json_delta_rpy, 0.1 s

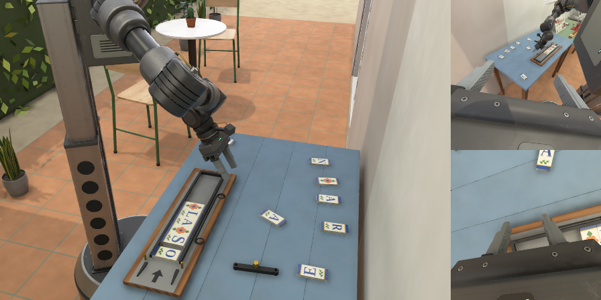R 348 -440 88, 41 -25 -88, -54 -84 -2, 56. L 339 257 496, 16 -93 -33, -98 -11 -17, 110. Camera 102 -1443 798, 19 83 -53, 97 -23 0

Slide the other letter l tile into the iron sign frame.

{"right": {"position": {"x": 7.3, "y": 21.1, "z": -0.1}, "rotation": {"roll": 0.2, "pitch": 0.7, "yaw": -0.3}}}
